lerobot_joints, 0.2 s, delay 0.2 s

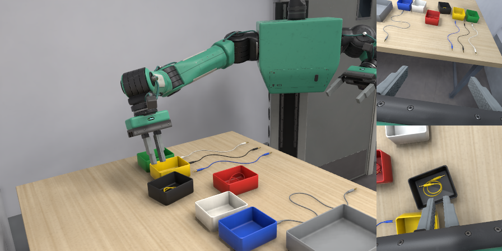R joints 73 43 -51 51 -104 85 -37, 788 -478 99, 27 23 -93, 62 -78 -1, 15. L joints 31 43 -28 144 -120 72 13, 445 93 171, 46 -71 -54, -83 -55 0, 110. Torso joints 547. Camera 1638 -281 467, -94 -12 -31, -11 99 -6
{"right_j1.pos": 72.6, "right_j2.pos": 43.1, "right_j3.pos": -51.0, "right_j4.pos": 51.2, "right_j5.pos": -104.3, "right_j6.pos": 85.4, "right_j7.pos": -36.9, "right_grip.pos": 14, "left_j1.pos": 31.2, "left_j2.pos": 42.9, "left_j3.pos": -27.7, "left_j4.pos": 144.2, "left_j5.pos": -120.2, "left_j6.pos": 72.2, "left_j7.pos": 13.4, "left_grip.pos": 100, "t1.pos": 546.6}

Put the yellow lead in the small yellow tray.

{"right_j1.pos": 72.7, "right_j2.pos": 42.9, "right_j3.pos": -51.1, "right_j4.pos": 50.1, "right_j5.pos": -104.4, "right_j6.pos": 85.0, "right_j7.pos": -37.6, "right_grip.pos": 14, "left_j1.pos": 31.2, "left_j2.pos": 42.9, "left_j3.pos": -27.7, "left_j4.pos": 144.2, "left_j5.pos": -120.2, "left_j6.pos": 72.2, "left_j7.pos": 13.4, "left_grip.pos": 100, "t1.pos": 546.6}
